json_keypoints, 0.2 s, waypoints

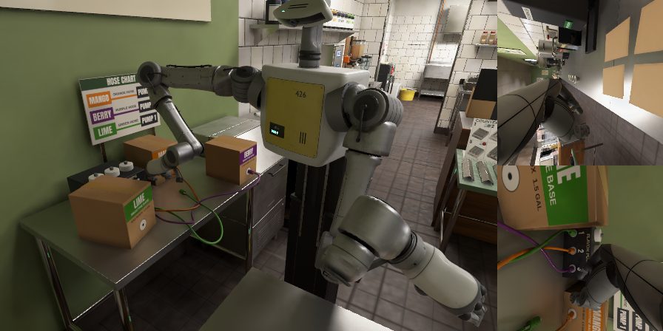R 330 -510 145, -44 -55 -71, 80 -60 -3, 17, tips 15 27 134, 16 74 135, 7 47 80, -11 43 72. L 295 536 275, -69 14 -71, -19 -98 -1, 14, tips 15 -30 134, 17 -72 135, 7 -47 80, -11 -43 71. Base. Camera 826 559 709, -63 -66 -41, -73 68 2
{"right": {"points": [382.9, -443.6, 229.8, 314.8, -498.6, 145.5, 344.7, -520.9, 144.2], "thumb": [14.7, 27.0, 134.3], "index": [16.4, 73.7, 135.3], "middle": [6.9, 47.2, 79.9], "ring": [-10.7, 43.4, 71.7]}, "left": {"points": [377.7, 519.7, 359.7, 291.4, 519.8, 274.6, 297.8, 552.7, 274.8], "thumb": [15.1, -29.7, 134.0], "index": [16.6, -71.9, 135.2], "middle": [6.9, -46.9, 80.3], "ring": [-10.6, -43.2, 71.3]}, "base": [0.0, 0.0, 0.000]}

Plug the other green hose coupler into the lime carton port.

{"right": {"points": [325.5, -467.2, 190.9, 273.5, -530.9, 101.5, 307.6, -546.5, 100.6], "thumb": [14.6, 26.9, 134.3], "index": [15.8, 74.3, 135.6], "middle": [6.7, 47.0, 79.3], "ring": [-10.7, 43.4, 71.2]}, "left": {"points": [377.2, 518.9, 360.3, 291.0, 519.3, 275.2, 297.3, 551.9, 275.5], "thumb": [15.4, -30.0, 134.0], "index": [16.4, -72.1, 135.2], "middle": [6.9, -47.2, 80.7], "ring": [-10.7, -43.1, 71.3]}, "base": [-0.1, 0.0, 0.000]}
